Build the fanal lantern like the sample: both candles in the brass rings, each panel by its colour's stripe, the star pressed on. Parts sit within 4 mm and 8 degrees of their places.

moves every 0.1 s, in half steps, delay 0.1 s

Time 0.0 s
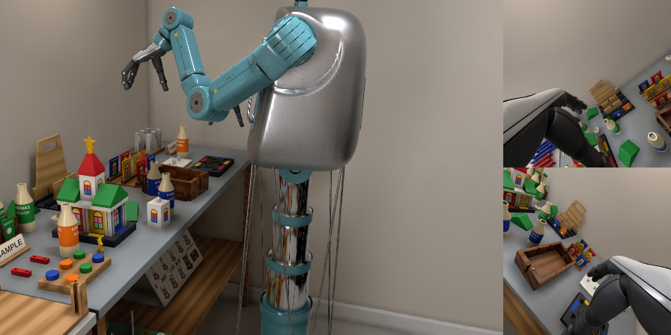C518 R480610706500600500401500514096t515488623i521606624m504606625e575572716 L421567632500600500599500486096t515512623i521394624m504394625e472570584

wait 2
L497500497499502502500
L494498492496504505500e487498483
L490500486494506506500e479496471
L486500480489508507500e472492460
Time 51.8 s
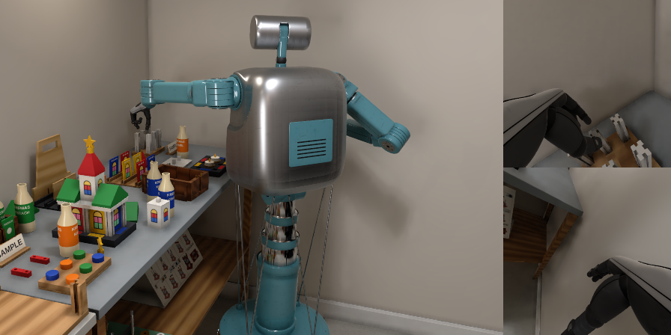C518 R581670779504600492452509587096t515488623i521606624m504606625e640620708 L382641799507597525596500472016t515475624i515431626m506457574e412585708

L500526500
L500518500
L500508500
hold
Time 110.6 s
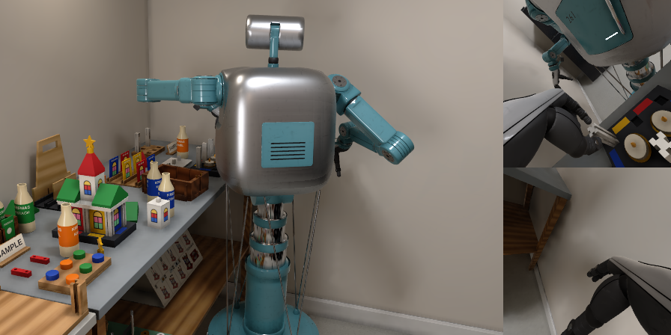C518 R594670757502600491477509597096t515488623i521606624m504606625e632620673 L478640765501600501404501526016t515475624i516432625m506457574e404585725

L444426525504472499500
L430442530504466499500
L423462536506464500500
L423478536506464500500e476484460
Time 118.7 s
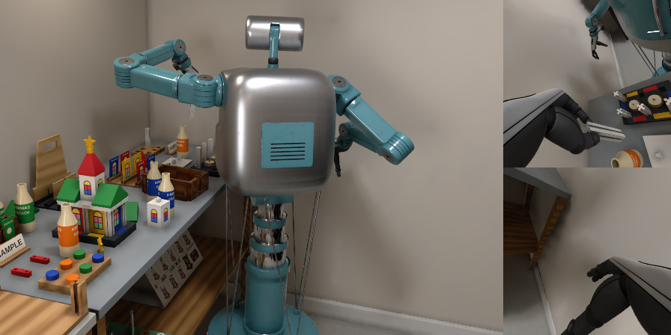C518 R594670757502600491477509597096t515488623i521606624m504606625e632620673 L445599769484598514405488472005t515467624i516440625m507455563e391566701

L592514444495536502500
L587530446495536502500
L581550451495534502500
L570570459497532503500e519516541
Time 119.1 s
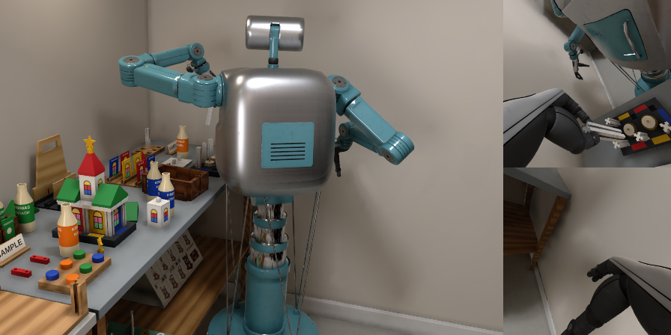C518 R594670756502600491477509597096t515488623i521606624m504606625e632620673 L467606756485598514401485502005t515467624i516440625m507455563e395567710

L556584467497530501500e517524536
L541594474497528501500e513538530
L528600482497526501500e515544529
L519590490499520502500
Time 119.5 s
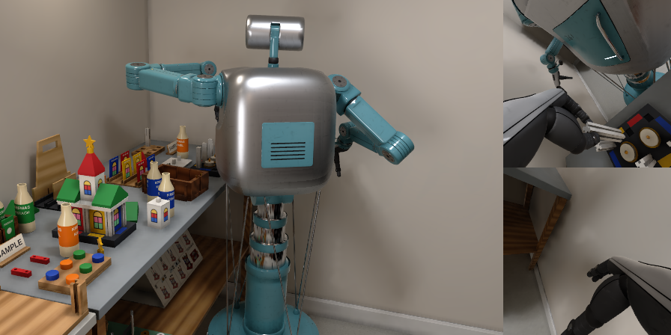C518 R594670757502600491477509597096t515488623i521606624m504606625e632620673 L476625750487598515404483523005t515467624i516440625m507455563e398574717

L508574494499512502500
L503556497
L503538499
L500526500
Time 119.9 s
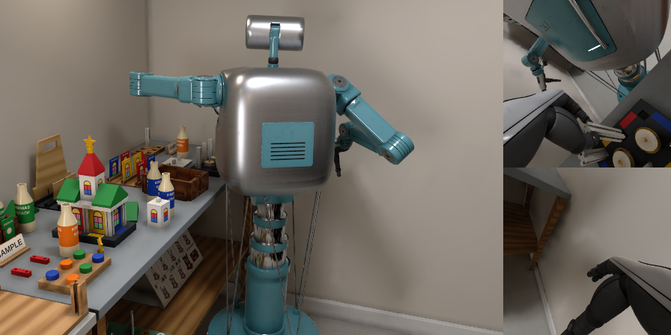C518 R594670757502600491477509597096t515488623i521606624m504606625e632620673 L478638749487598516406483528005t515467624i516440625m507455563e399580719

L500518500t502490498
L500510500
hold
hold
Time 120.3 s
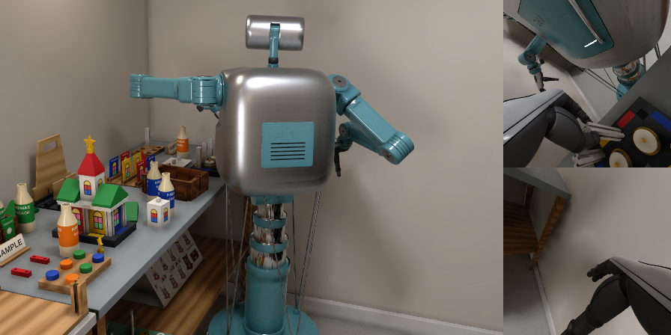C518 R594670757502600491477509597096t515488623i521606624m504606625e632620673 L478641749487598516406483528005t516468624i516440625m507455563e400582719

hold
L500500500
L499502502502500501500
L499506502
L500506500
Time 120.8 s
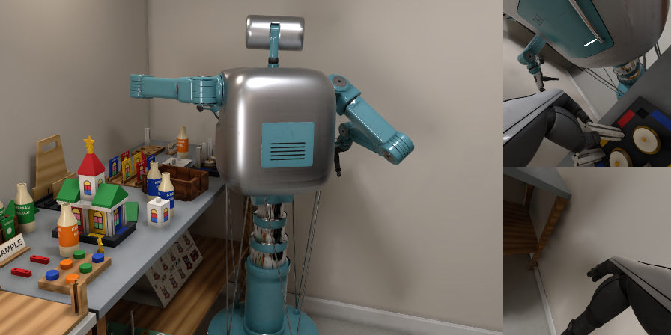C518 R594670757502600491477509597096t515488623i521606624m504606625e632620673 L478641750486598517406482528005t516468625i516440625m507455563e400582719

L501506498
L500506500
L501506503
L501502504
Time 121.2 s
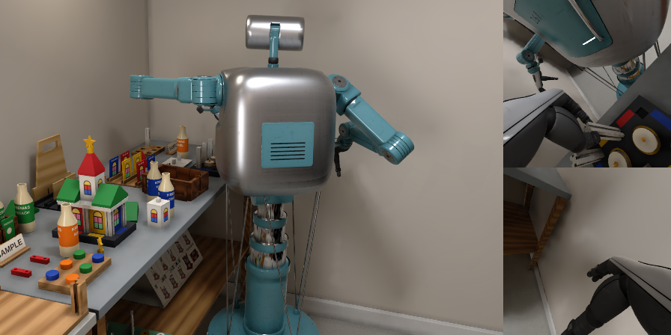C518 R594670757502600491477509597096t515488623i521606624m504606625e632620673 L478642750486598517406482528005t516468625i516440625m507455563e400582719

L500500500503500499500
L500500494510502497500
L498502489514502497500
L497502486514500497500
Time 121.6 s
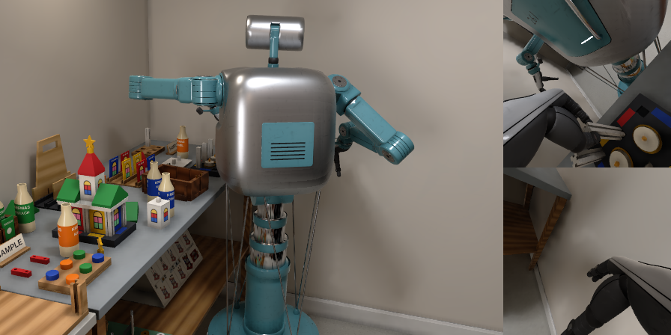C518 R594670757502600491477509597096t515488623i521606624m504606625e632620673 L478643749488597521406482528005t516468625i516440625m507455563e399583718

L497502486514500497500
L498500487512502496500
L501500490
L501500496501500496500
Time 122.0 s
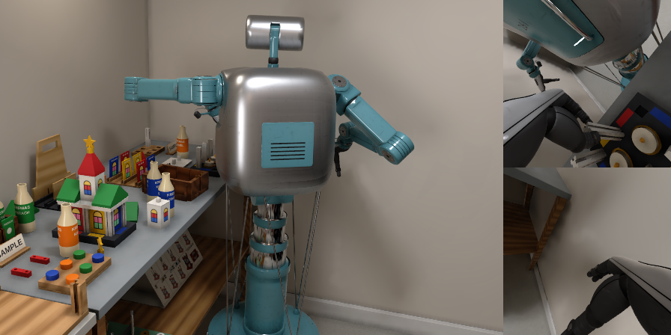C518 R594670756502600491477509597096t515488623i521606624m504606625e632620673 L477643747491595530405482527005t516468625i516440625m507455563e396583713

L496502501498500493500
L489502502498500489500
L487504502496500488500
L489506502496500488500
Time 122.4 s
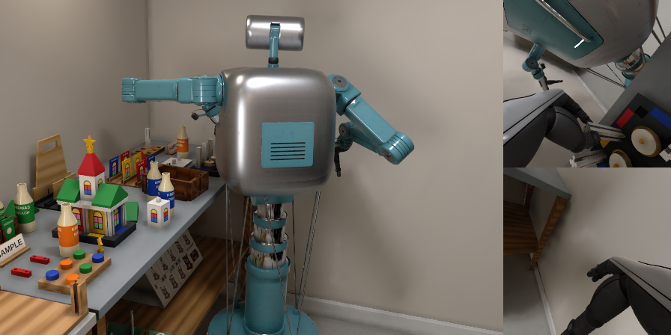C518 R594670757502600491477509597096t515488623i521606624m504606625e632620673 L476643747496596529404488527005t516468624i516440625m507455563e394584710

L490506505498500489500
L488506504497500490500
L488506504497500490500e495498485
L490506503497500490500
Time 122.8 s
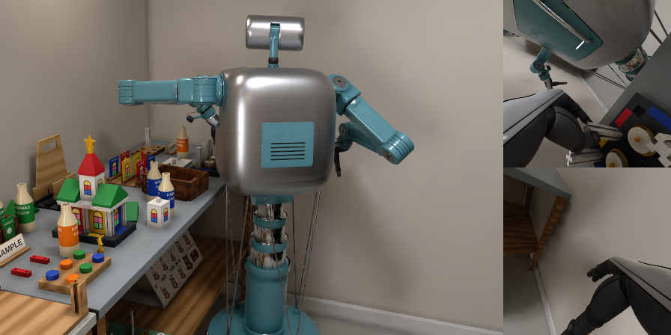C518 R594670756502600491477509597096t515488623i521606624m504606625e632619673 L474645747505596526404497527005t516468625i516440625m507455563e392585704

L493506502498500493500
hold
hold
Lt501491497i501509497
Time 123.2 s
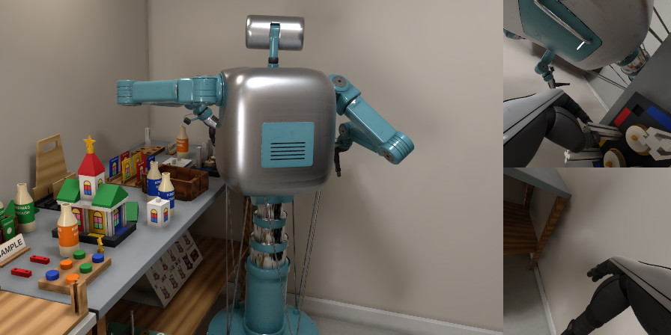C518 R594670757502600491477509597096t515488623i521606624m504606625e632619673 L473645748508596525404501527005t516467624i516440625m507455563e391586703

Lt500496499i500504499
Lt500501500i500499500
Lt500501500i500499500
Lt500502500i500498500
Lt500502500i500498500
Lt500505500i500495500
Lt500506500i500494500m500499504
Lm500501506
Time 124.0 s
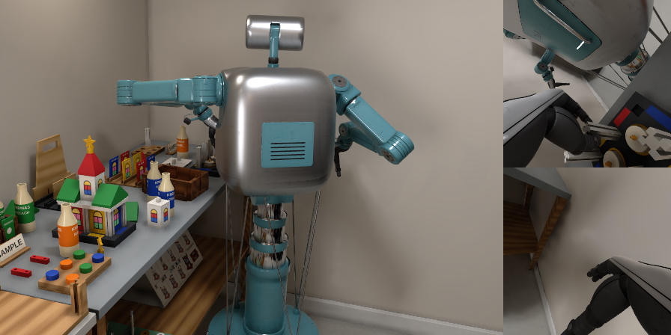C518 R594670757502600491477509597096t515488623i521606624m504606625e632619673 L473646748508596525404501527012t516472625i516435626m507455563e391586703

Li499497500m500500506
Lm500500506
Lm500501505
hold
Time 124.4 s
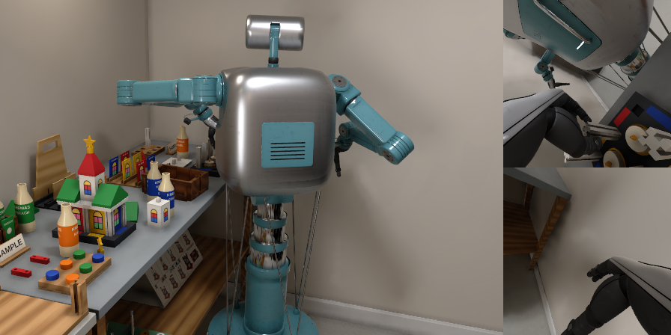C518 R594670757502600491477509597096t515488623i521606624m504606625e632619673 L473646748508596525404501527017t516476624i515431626m507455570e391586703

Lm500501503
L500498500
L500488500
L499476502
L494456506500496500500
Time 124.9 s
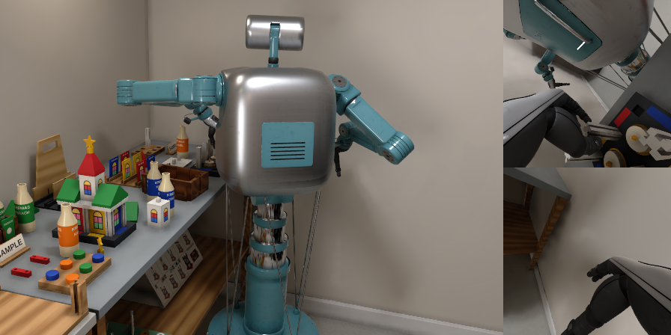C518 R594670757502600491477509597096t515488623i521606624m504606625e632619673 L473645748508596525404501527017t516476624i515431626m507457574e391585703

L485434512500490500500
L470424525500482500500
L454426541500474500500
L442442554500468500500
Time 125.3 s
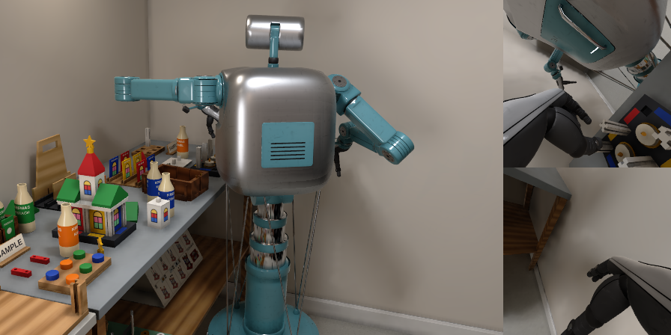C518 R594670756502600491477509597096t515488623i521606624m504606625e632619673 L468630752505596526402500517017t516476624i515431626m507457574e389579699

L437460558500464500500
L434476559500464500500e497484486
L434488559500464500500
L437494558500464500500
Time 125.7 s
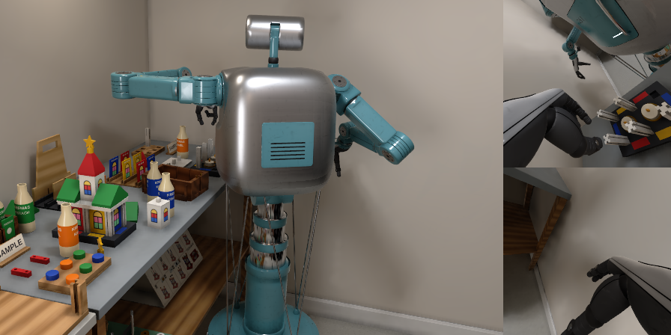C518 R594670757502600491477509597096t515488623i521606624m504606625e632619673 L455622764499596526400501492017t516476624i515431626m507457574e388576696

L438500554500462500500
L439500552501462503500
L439500550501464503500
L442500549502464501500
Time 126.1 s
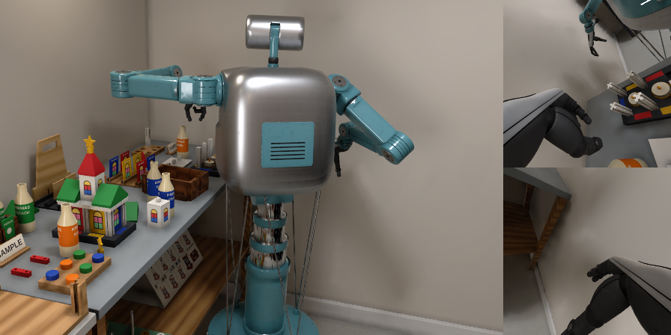C518 R594670757502600491477509597096t515488623i521606624m504606625e632619673 L441622776491597525406500465017t516476624i515431626m507457574e388576696

L440500549500464500500
L438500548500464500500
L438500548500464500500e503492510
L437500545499464502500
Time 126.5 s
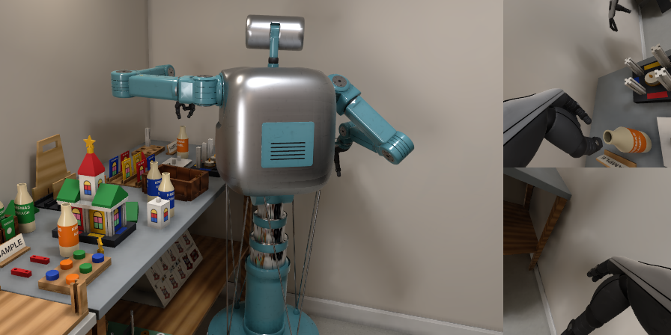C518 R594670757502600491477509597096t515488623i521606624m504606625e632619673 L428622786485597521419501441017t516476624i515431626m507457574e389576698

L434498547501464503500
L433502546502464501500
L428502546500464500500
L426502546499464502500
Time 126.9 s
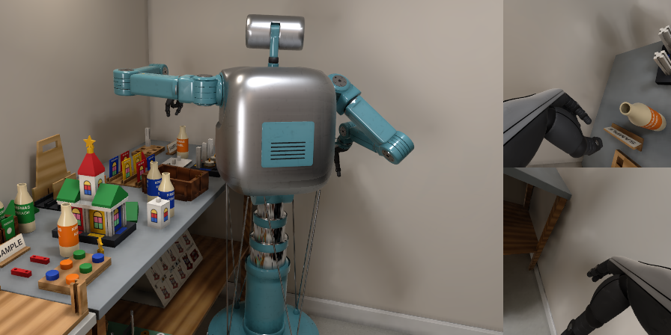C518 R594670757502600491477509597096t515488623i521606624m504606625e632619673 L415622795481597517435500424017t516476624i515431626m507457574e390575701

L422502546501464503500
L417514549502464501500
L417528549500466500500e519504543
L430542541499472502500
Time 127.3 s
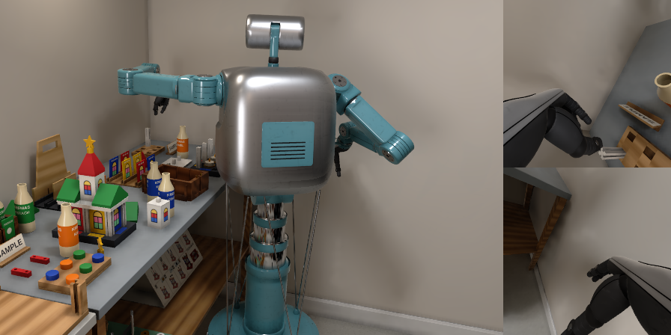C518 R594670756502600491477509597096t515488623i521606624m504606625e632619673 L399623805477597511457500410017t516476624i515431626m507457574e393576707

L449550530501480503500
L471550517502488501500
L485544507
L495532502
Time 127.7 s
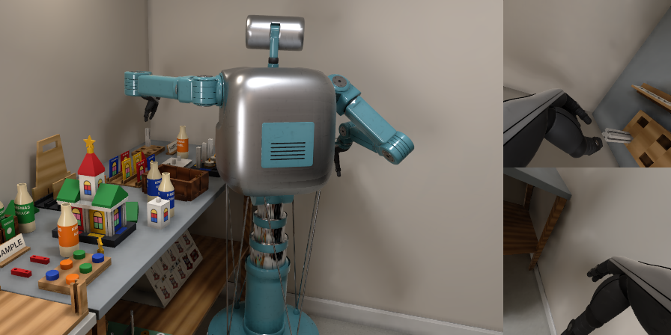C518 R594670757502600491477509597096t515488623i521606624m504606625e632619673 L387633811475597507472500404017t516476624i515431626m507457574e396579714

L499520502
L500510500
L500504500
hold
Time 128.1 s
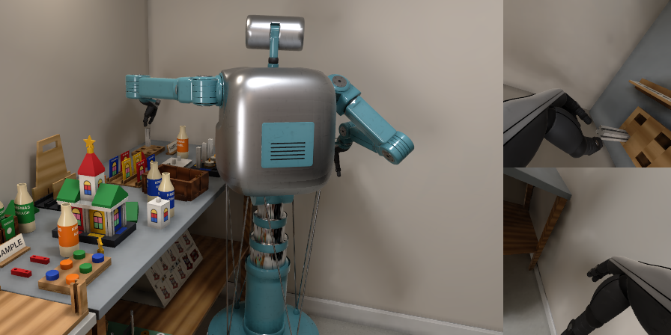C518 R594670757502600491477509597096t515488623i521606624m504606625e632619673 L386638812475597507472500404017t516476624i515431626m507457574e397581715

hold
L500510500500502500500
L500520500500504500500
L500530500
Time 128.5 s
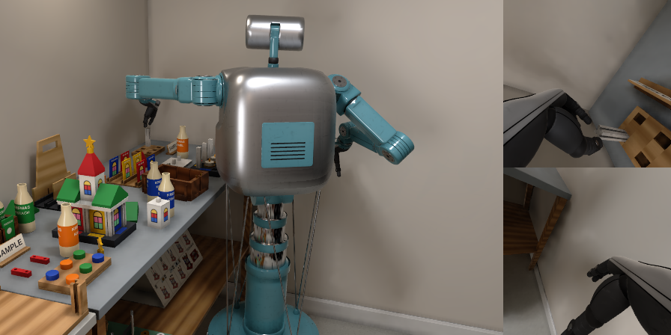C518 R594670757502600491477509597096t515488623i521606624m504606625e632619673 L386640812475597508471500404017t516476624i515431626m507457574e397582715

L500534500500502500500
L500526500
L500518500
L500508500
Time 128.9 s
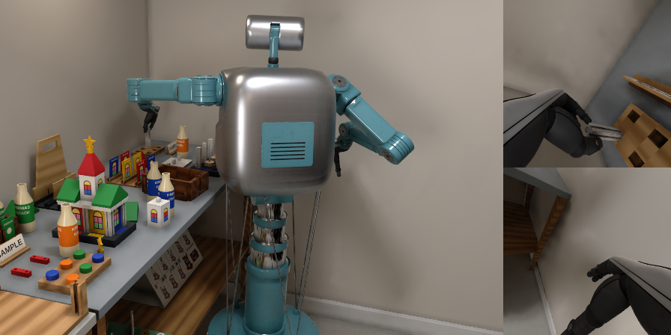C518 R594670757502600491477509597096t515488623i521606624m504606625e632619673 L386645812475597508470500405017t516476624i515431626m507457574e398585716

hold
hold
Lt500495500i500506500
hold
Lt499495500i500506500
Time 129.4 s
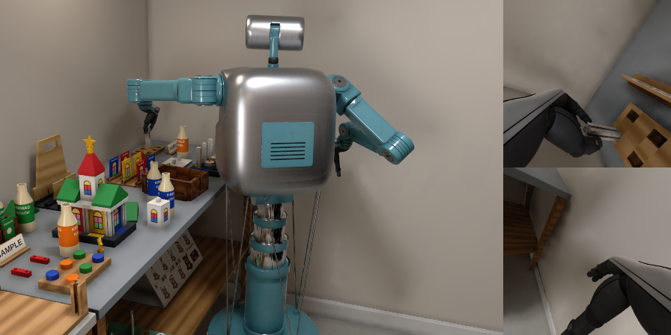C518 R594670757502600491477509597096t515488623i521606624m504606625e632619673 L386646812475597508470500405014t516474625i515433626m507457574e398585716

Lt499495500i500507500
Lt500496500i501506500
Lt500495500i501507500
Lt501497499i501504499
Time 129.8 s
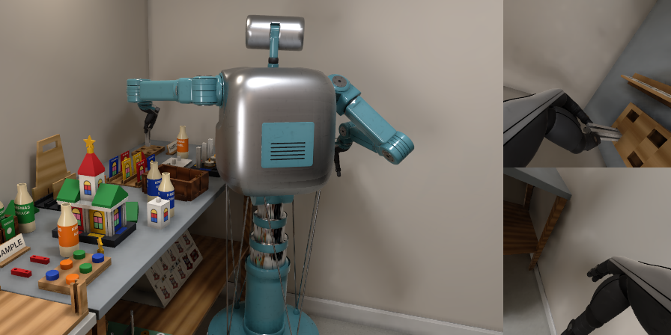C518 R594670757502600491477509597096t515488623i521606624m504606625e632619673 L386646812475597508470500405006t515469625i516440626m507457574e398585716

Lt501493498i501508497m500500498
Lt501489496i502511495m500500497
hold
L500498500m500500497
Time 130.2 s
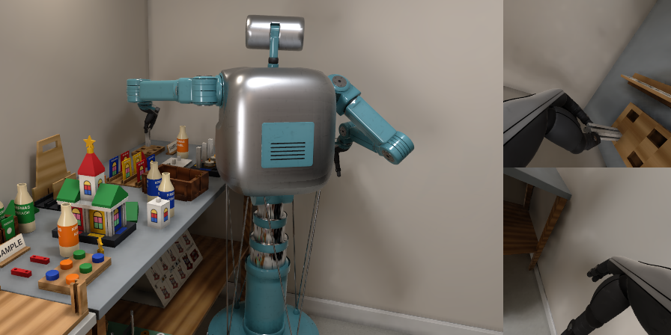C518 R594670757502600491477509597096t515488623i521606624m504606625e632619673 L386646812475597508470500405005t515469624i516441625m507457572e398585716

L500492500i501510497m500500497
L500482500m500500497
L500472500m500500497
L500464500
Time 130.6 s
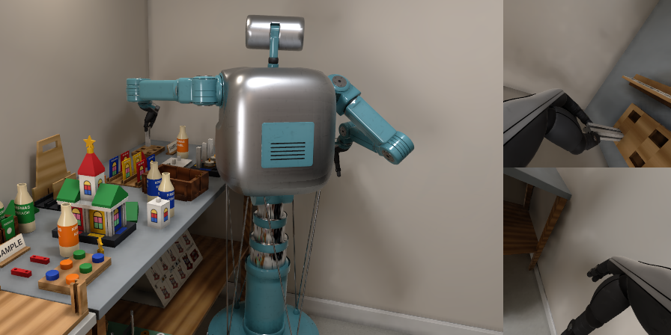C518 R594670757502600491477509597096t515488623i521606624m504606625e632619673 L386643811475597508470500405005t515468624i516441626m507456568e397584715

L500460500m500500497e496476499
L500464500
L500470500m500500497
L500482500
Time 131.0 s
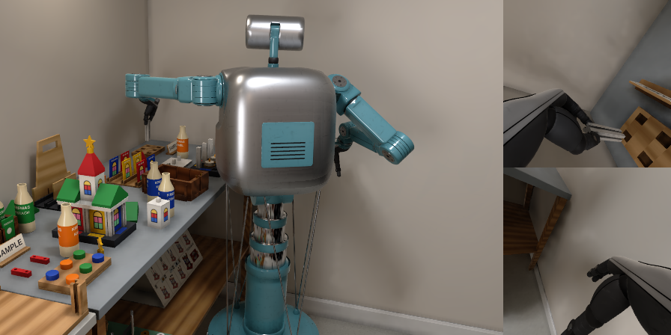C518 R594670756502600491477509597096t515488623i521606624m504606625e632619673 L386635811475597508470500405005t515468624i516441626m507456565e397580715

L500492500
Lm500499498
hold
hold
B498497502
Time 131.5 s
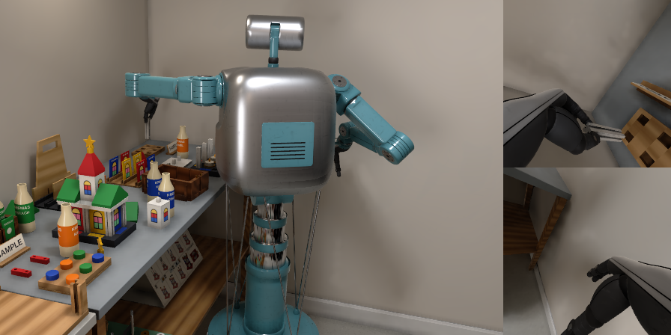C518 R594670757502600491477509597096t515488623i521606624m504606625e632619673 L386634811475597508470500405005t515468624i516441626m507455563e397579715

B492490509
B484479518
B477469526
B471461533
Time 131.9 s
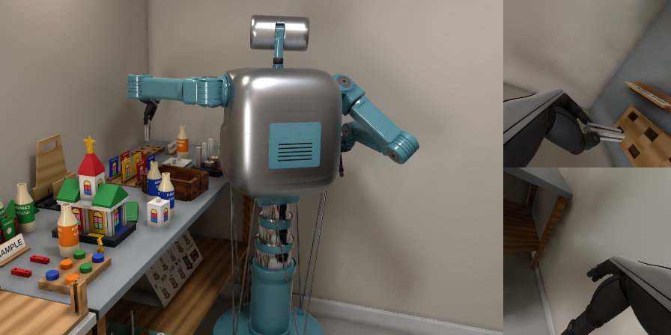C518 R599670756503600491472509596096t515488623i521606624m504606625e642619674 L389634800475597507475500403005t515468624i516441626m507455563e404579704

B467455538
B466452540
B466452540
B468455538
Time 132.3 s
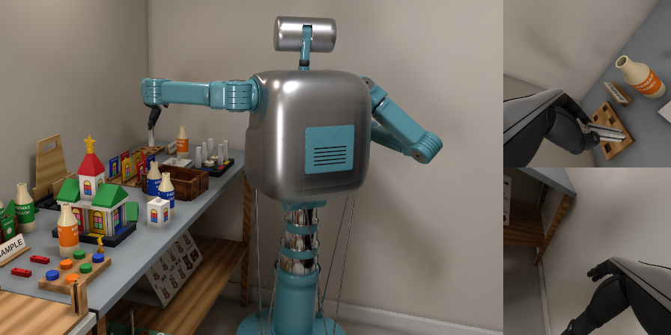C518 R613670755503600492460509591096t515488623i521606624m504606625e665619679 L399634774474597504487500401005t515468624i516441626m507455563e426580680

B472461533
B477469527
L497502501498500499500 B483478519
B491488510
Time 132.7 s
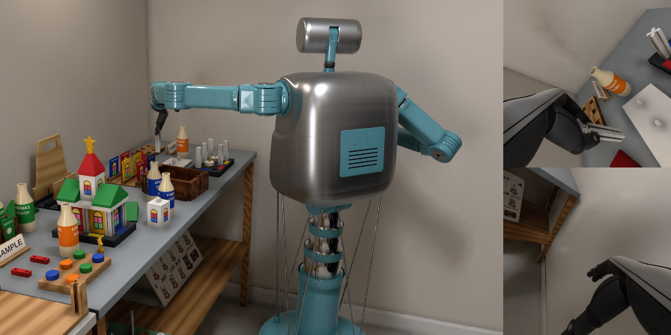C518 R623670756504600492453509588096t515488623i521606624m504606625e681619685 L408634756474597501496500400005t515468624i516441626m507455563e443579665

hold
hold
hold
hold
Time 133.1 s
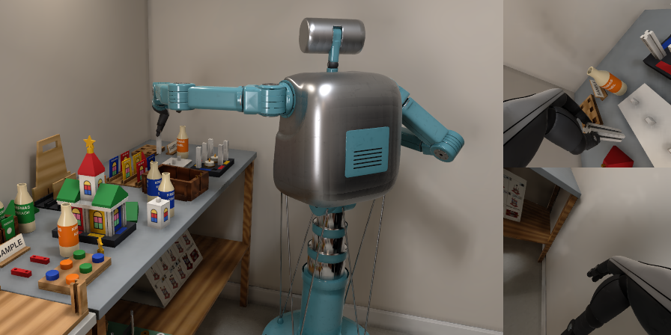C518 R623670756504600492452509587096t515488623i521606624m504606625e682619685 L408634755474597501496500400005t515468624i516441626m507455563e444579665

hold
hold
hold
L500488500
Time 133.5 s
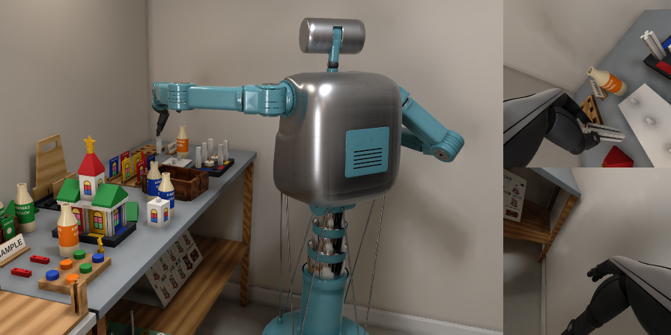C518 R623670756504600492452509587096t515488623i521606624m504606625e682619685 L409634755474597501496500400005t515468624i516441626m507455563e444579665

L503470499
L510446495
L521428488503502499500
L542422477504506495500
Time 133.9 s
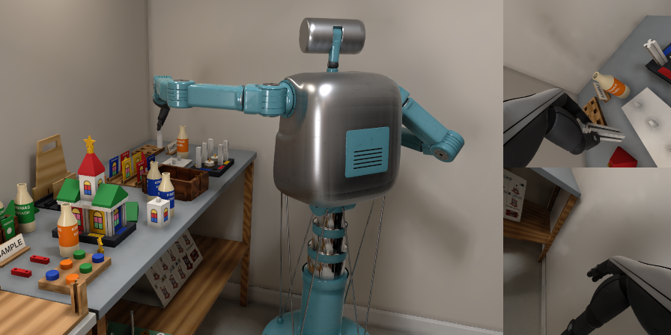C518 R623670756504600492452509587096t515488623i521606624m504606625e682619685 L410626754474597501496500400005t515468624i516441626m507455563e444577663

L563428467506508494500
L579444463506508494500
L590464458507510492500e495486432
L595480455507510492500
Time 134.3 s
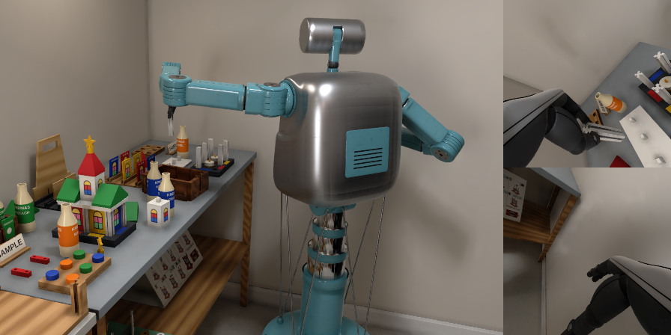C518 R624670756504600492452509587096t515488623i521606624m504606625e682619685 L427611746478597508489506401005t515468624i516441626m507455563e441572648

L598492452508510490500
L598504452508510490500
L595518453508512490500
L592536457508512490500
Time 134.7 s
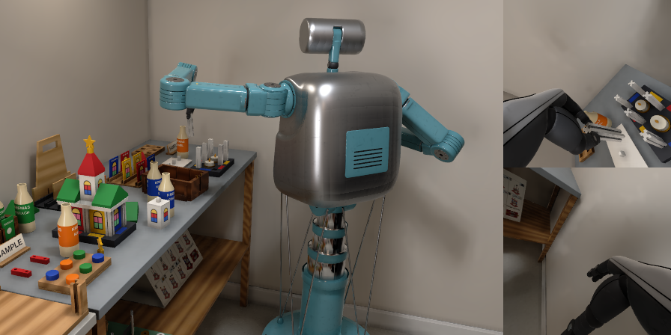C518 R624670756504600492452509587096t515488623i521606624m504606625e682620685 L447612737485598516483513402005t515468624i516441626m507455563e442573635

L584552460506510489500
L569572467505510491500
L552584474505508493500
L534582482504506495500
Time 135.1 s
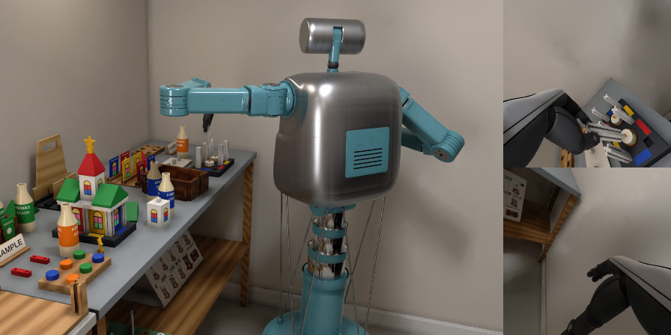C518 R624670756504600492452509587096t515488623i521606624m504606625e682620685 L462626729491597521477518404005t515468624i516441626m507455563e443577627

L518570492501504496500
L510556497501502498500
L504542499
L503528499
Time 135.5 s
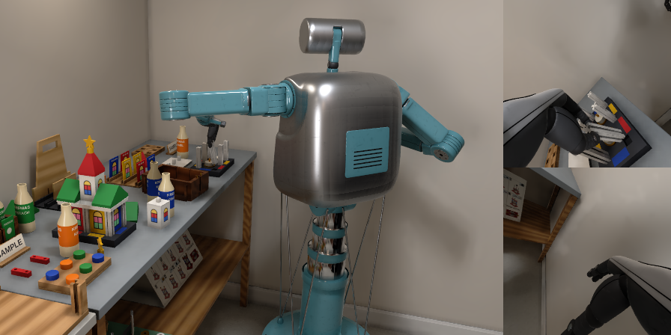C518 R624670756504600492452509587096t515488623i521606624m504606625e682620685 L465637728493597522476520405005t515468624i516441626m507455563e443580627

L500516500
L500506500
hold
hold
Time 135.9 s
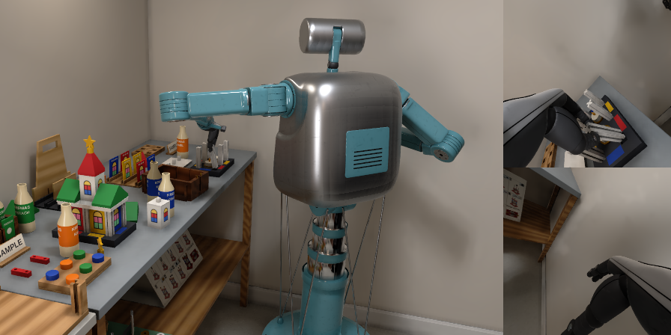C518 R624670756504600492452509587096t515488623i521606624m504606625e682620685 L465640728493597522475520405005t515468624i516441626m507455563e443581628

L498500499
L496502501501500498500
L496506501
L497508501501500498500
L500508500
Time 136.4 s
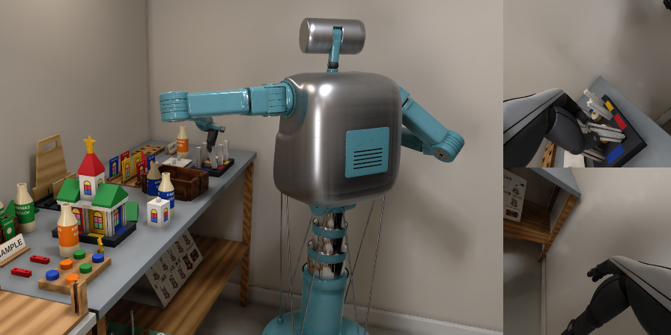C518 R624670756504600492452509587096t515488623i521606624m504606625e682620685 L465641728494597522476520405005t515468624i516441626m507455563e443581627

L500506500
L500504500
L497502501
L496502501
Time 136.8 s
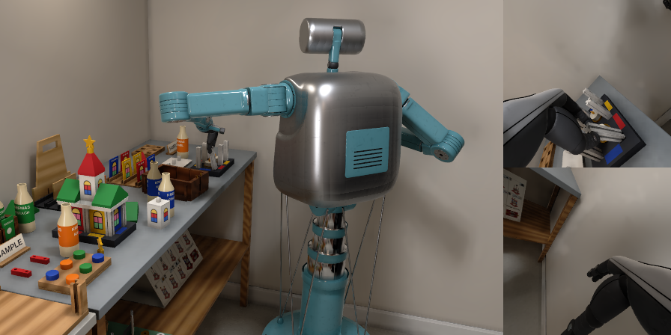C518 R624670756504600492452509587096t515488623i521606624m504606625e682620685 L465642728495597522476520405005t515468624i516441626m507455563e443582628

L501502498501500504500
L508502496502500511500
L512500496503498514500
L515500495503498514500
